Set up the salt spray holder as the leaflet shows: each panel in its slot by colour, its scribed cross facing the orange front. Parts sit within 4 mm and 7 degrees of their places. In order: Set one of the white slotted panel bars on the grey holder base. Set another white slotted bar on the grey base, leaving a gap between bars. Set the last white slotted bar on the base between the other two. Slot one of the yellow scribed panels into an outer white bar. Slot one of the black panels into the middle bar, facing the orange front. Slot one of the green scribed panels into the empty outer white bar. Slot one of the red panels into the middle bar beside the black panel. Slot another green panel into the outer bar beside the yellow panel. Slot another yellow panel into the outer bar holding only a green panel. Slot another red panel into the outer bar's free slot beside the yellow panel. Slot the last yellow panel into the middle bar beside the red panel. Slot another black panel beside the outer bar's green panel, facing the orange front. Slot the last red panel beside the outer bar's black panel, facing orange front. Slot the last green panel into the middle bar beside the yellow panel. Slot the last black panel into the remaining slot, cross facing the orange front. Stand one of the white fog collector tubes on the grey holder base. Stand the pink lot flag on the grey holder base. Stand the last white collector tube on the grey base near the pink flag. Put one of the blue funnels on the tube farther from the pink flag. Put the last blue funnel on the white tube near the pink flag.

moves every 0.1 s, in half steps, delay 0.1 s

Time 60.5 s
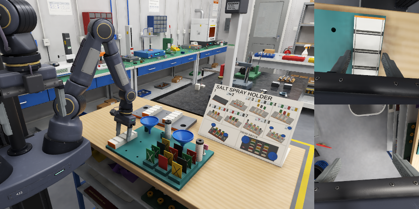C523 R431557357500600500564500577110e353502355 L457643477487598484422500563066e444511474

L497500501500500500460
L498498499500500500460
L498494499501500498490
L498476499501500498490
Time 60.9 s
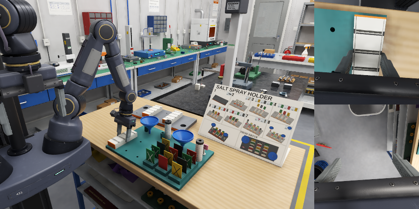C523 R431557357500600500564500577110e353502355 L457643477487598484422500563055e444511474

L497452501498500499490
L500420504
L505396512500500500500
L517382527
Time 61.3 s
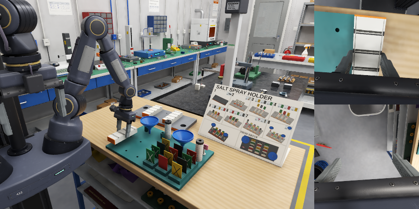C523 R431557357499600500564500577110e353502355 L457634477487598483422501563054e433506474

L530384546500498500500
L551408570
L565440590500498500500
L577470603502496501500
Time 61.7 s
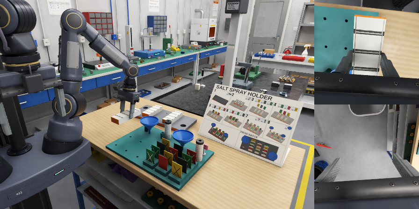C523 R431556357500600500564500577110e353502355 L465610489488598483422501562054e419503475

L580488609502496501500
L579498611
L579498611501498498500
L579498611501496498500
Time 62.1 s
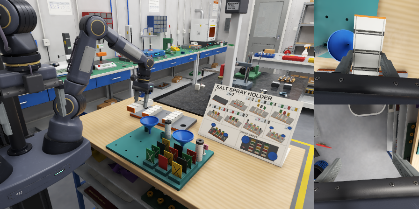C523 R431557357500600500564500577110e353502355 L480608508487598483421500561054e438508474

L577500610501496498500
L576512607501496498500
L571528600
L558554581
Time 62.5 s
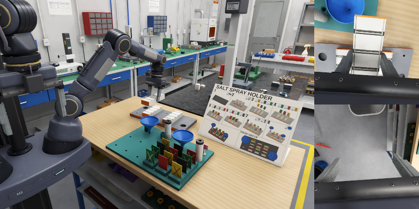C523 R431557357500600500564500577110e353502355 L497609531488598483419500559054e460525482

L543574559501498498500
L527588539
L514590524
L505576512
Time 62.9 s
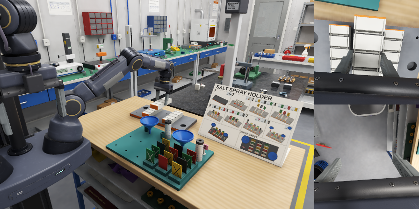C523 R431557357500600500564500577110e353502355 L507624545488598483419500558054e470545493

L502558505
L499530502
hold
hold
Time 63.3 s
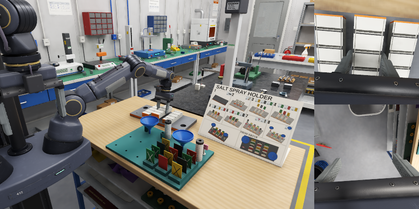C523 R431557357500600500564500577110e353502355 L508637546488598483418500558054e473552496

hold
hold
L498504499
L499512497
L499518497
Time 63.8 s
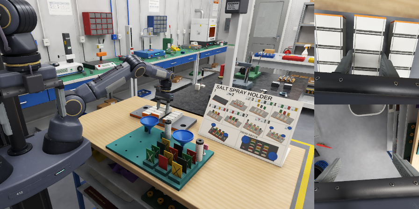C523 R431557357499600500564500577110e353502355 L509638546488598483418500558054e473553496

L498518499
L497512501
hold
hold
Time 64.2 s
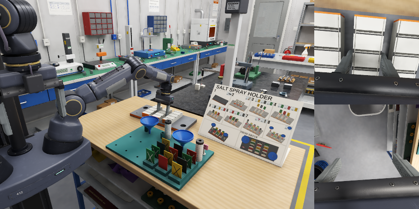C523 R431557357500600500564500577110e353502355 L509641546488598483418500558055e473555497

hold
L498500499500500500511
hold
hold
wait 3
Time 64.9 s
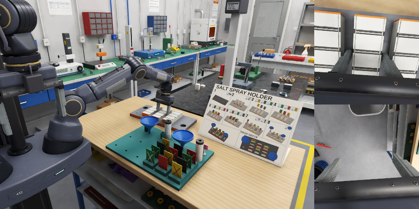C523 R431557357499600500564500577110e353502355 L509642546488598483418500558066e473555497

L496482500
L496458500
L498426492501500498500
L499402477504500497500
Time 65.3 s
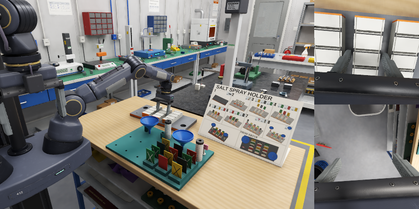C523 R431557357499600500564500577110e353502355 L509638546488598483418500558065e473553496

L499394452507500495500
L500404420509500491500
L500426395513502489489
L500450382516502488500
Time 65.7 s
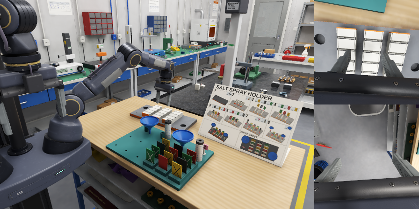C523 R431557357499600500564500577110e353502355 L509616534493599489418501558065e464528481

L502468374518502487500
L503482372518502487500
L501490371517502486500
L501494371517502486500
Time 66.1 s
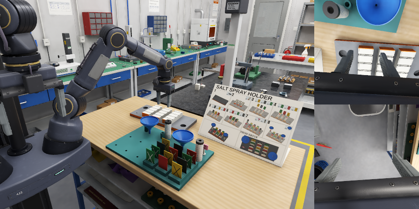C523 R431557357499600500564500577110e353502355 L510610508503600502419501559054e449512468

L503496368517504486500
L504498370517502486500
L502498369517502486500
L503496372518502487500
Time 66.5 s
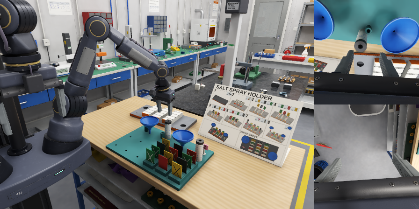C523 R431557357499600500564500577110e353502355 L511610483512598513421501561054e441507465

L502498374518502487500
L502500374517502486500
L502504378517500486500
L502510383517500486500
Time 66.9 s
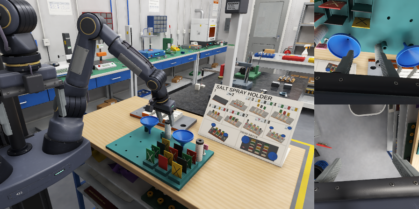C523 R431557357499600500564500577110e353502355 L512610457522594526422501562054e440506455

L502518390516502488500
L500528402512502491500
L500536425509502491500
L498540453506500494500
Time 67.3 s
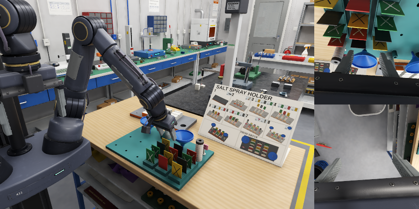C523 R431557357500600500564500577110e353502355 L513614434529588536422500563054e443509435

L497530480
L498514495500500500500
hold
hold
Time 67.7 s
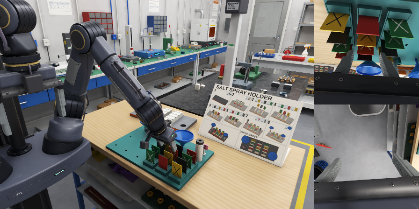C523 R431557357500600500564500577110e353502355 L513621427532587539422500563054e445513425

hold
L500518500
L500536500
L499544502
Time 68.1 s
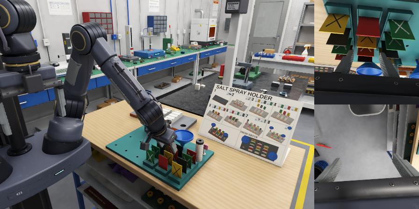C523 R431557357500600500564500577110e353502355 L513623427532587539422500563054e445513425

L499538502
L499528502
L497518501500500500460
L497506501500500500460
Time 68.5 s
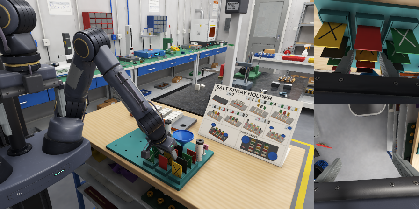C523 R431557357500600500564500577110e353502355 L514630427532587539422500563054e449518420

L497502501500500500460
hold
L497498501500500500460
L497498501500500500490
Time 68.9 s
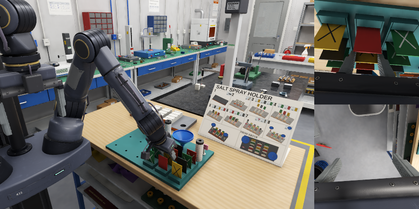C523 R431557357500600500564500577110e353502355 L514631427531587539422500563044e449518419

L497494501500500500490
L499478502500500500490
L499456502
L498428508
L497408519498500499500
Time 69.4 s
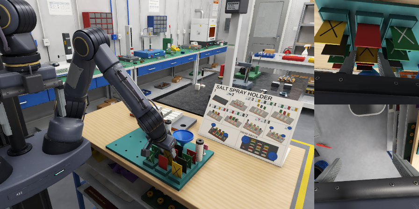C523 R431557357500600500564500577110e353502355 L514625427531587539423500563044e446514424

L497400548497500501500
L497404578496498503500
L496422605495498504500
L495444620495498504500
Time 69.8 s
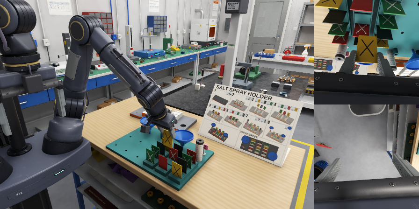C523 R431557357500600500564500577110e353502355 L513607436531588537422501563044e439507440

L494466629495498504500
L496480630495498504500
L495488636493498505500
L493494635493498505500
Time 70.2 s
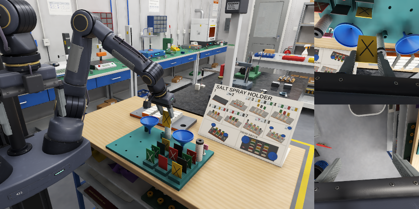C523 R431557357499600500564500577110e353502355 L513599462527590533422500562044e433504461

L493498635493498505500
L495498631495498504500
L494498633495498504500
L494498633494498503500
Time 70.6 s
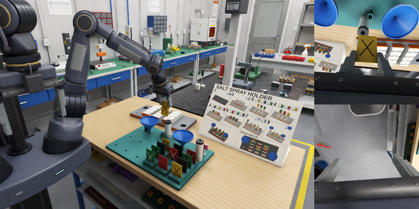C523 R431557357500600500564500577110e353502355 L512599491523593529421501561044e431504469

L493498635494498503500
L493498635494500506500
L494498633494500506500
L495498636493498505500
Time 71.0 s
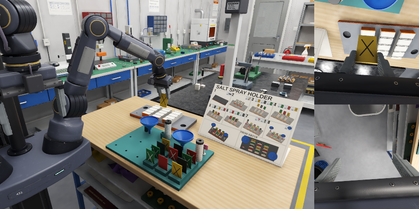C523 R431557357500600500564500577110e353502355 L511599519519595524420501560044e441508467

L492500632494498503500
L491504631495498504500
L489510626495498504500
L488518623495498504500
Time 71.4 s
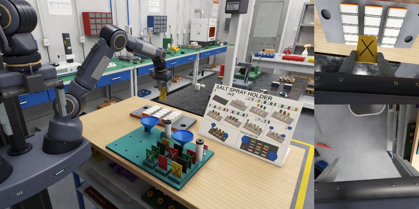C523 R431557357500600500564500577110e353502355 L511600550514597519419500559044e460523479

L484534614494498503500
L482548597495498504500
L477568572496498503500
L478578541
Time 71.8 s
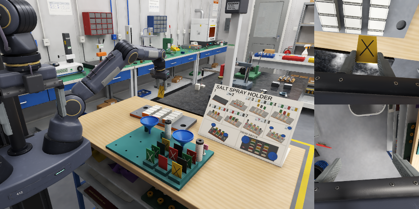C523 R431557357500600500564500577110e353502355 L508609572510598515418500558044e465540496

L481572515500500500500
L488550498
L492526493
hold
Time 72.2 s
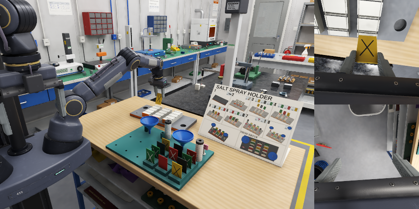C523 R431557357500600500564500577110e353502355 L505622575510598514418500558044e466544498

L496498498
hold
hold
L496504498
L496510495
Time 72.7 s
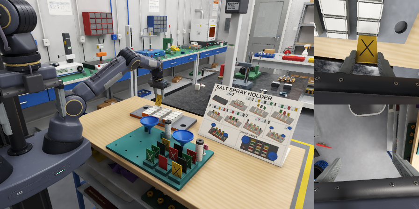C523 R431557357500600500564500577110e353502355 L505623575510598514418500558044e466544498

L495518493
L495518493
L493520492
L492518493
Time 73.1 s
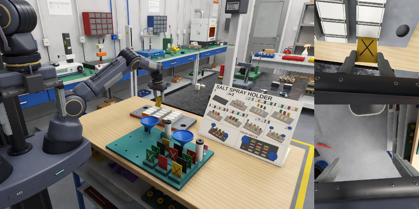C523 R431557357500600500564500577110e353502355 L504627573510598514418500558044e467544497

L493512496
hold
hold
L496500498500498500511
hold
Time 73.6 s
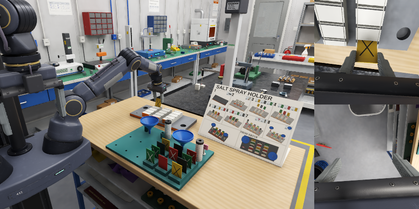C523 R431557357500600500564500577110e353502355 L504629573510598515418500557044e467544497

hold
L497500501
hold
hold
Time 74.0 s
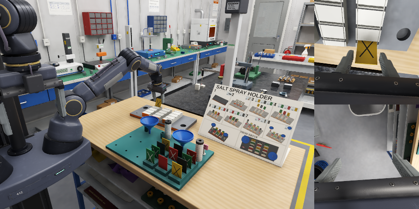C523 R431557357499600500564500577110e353502355 L504629573510598514418500557055e467544497

L501484503
L506462510
L510434507502508501500
L512416491499524506500
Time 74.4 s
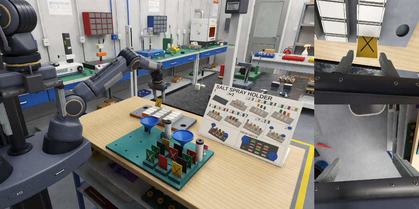C523 R431557357500600500564500577110e353502355 L505623574510598515419499558055e466543498

L513414455496546512500
L507438415493568517500
L503460386491582518500
L498478372488588518500
